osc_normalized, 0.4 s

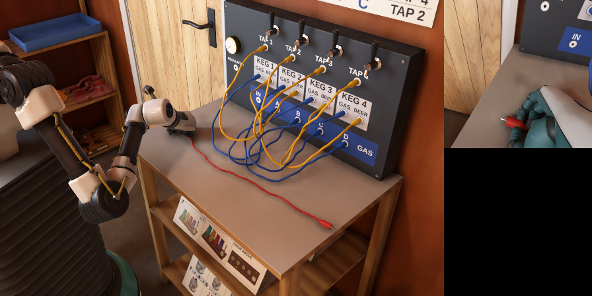R 457 -292 -4, 21 41 -89, 89 -45 0, 2, tips 18 33 106, 19 57 107, 6 43 70, -10 40 62, -21 40 56. Base. Camera -476 -1016 754, 70 42 -58, 49 -87 -4

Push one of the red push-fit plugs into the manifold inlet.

[0.007, -0.007, 0.128, 0.004, -0.010, -0.014, 1.00, 0.006, 0.055, -0.028, 0.012, -0.049, -0.034, 0.000, 0.000, -0.017, 0.000, 0.006, -0.019, -0.004, 0.005, -0.017, 0.000, 0.000, 0.000]
